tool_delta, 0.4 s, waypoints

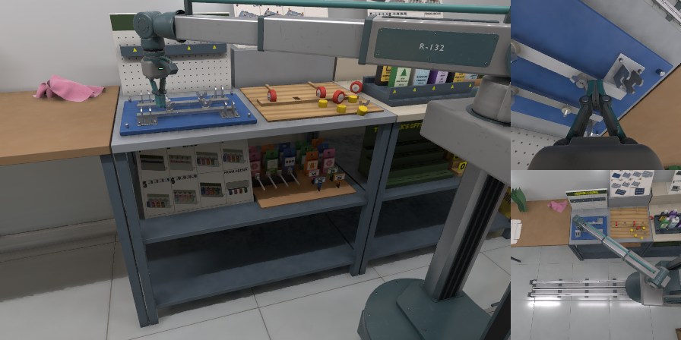R -295 335 1032, 0 100 0, -69 0 -73, 0. Base. Camera 1202, 1 49 87, 100 -1 0

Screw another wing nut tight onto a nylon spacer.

R488485489500500491540 B500500500
